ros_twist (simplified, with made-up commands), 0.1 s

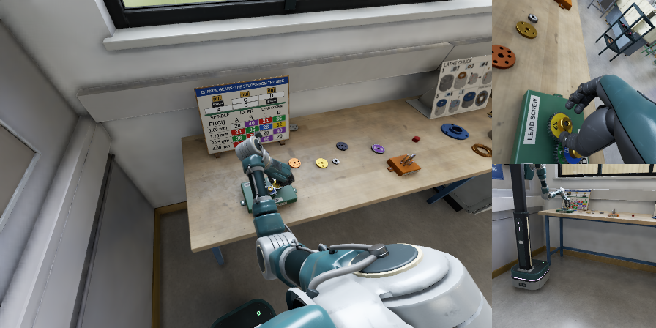R 467 -338 940, -4 -8 -100, -52 -85 9, 34, tips 15 20 124, 25 68 126, 6 70 125, -10 41 60, -22 39 54. Base. Head -25 51. Camera 123 -34 1600, 57 -26 -78, -42 -91 0

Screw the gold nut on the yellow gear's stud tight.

twist: {linear: {x: -0.002, y: 0.002, z: 0.006}, angular: {x: 0.06, y: 0.01, z: 2.07}}
gripper: {position: 0.029}
thumb: {thumb_x: -0.008, thumb_y: 0.015, thumb_z: -0.001}
index: {index_x: 0.000, index_y: 0.000, index_z: 0.000}
middle: {middle_x: 0.000, middle_y: 0.000, middle_z: 0.000}
ring: {ring_x: 0.000, ring_y: 0.000, ring_z: 0.000}
little: {little_x: 0.000, little_y: 0.000, little_z: 0.000}
cmd_vel: {linear: {x: 0.000, y: 0.000}, angular: {z: 0.00}}
head: {pan: 0.00, tilt: 0.00}
